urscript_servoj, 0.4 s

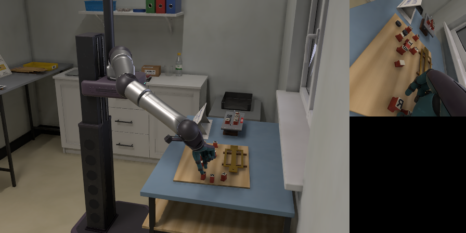R joints 63 99 72 34 -41 80 -126, 556 -362 56, 22 -2 -97, 13 99 1, 21, tips 15 22 124, 16 72 126, 6 44 74, -10 40 66, -21 39 59. Torso joints 845. Base. Camera 750 -1660 750, -22 91 -34, 97 24 1
servoj([1.1030, 1.7276, 1.2609, 0.5997, -0.7077, 1.3896, -2.1979])
rq_move(198)
set_thumb([0.015, 0.022, 0.124])
set_index([0.016, 0.072, 0.126])
set_middle([0.006, 0.044, 0.074])
set_ring([-0.010, 0.040, 0.066])
set_little([-0.021, 0.039, 0.059])
set_torso([0.845])
set_base([0.000, 0.000, 0.0000])

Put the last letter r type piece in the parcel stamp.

servoj([1.0752, 1.7598, 1.2543, 0.5453, -0.7080, 1.3988, -2.2410])
rq_move(213)
set_thumb([0.015, 0.026, 0.124])
set_index([0.015, 0.066, 0.125])
set_base([0.000, 0.000, 0.0003])
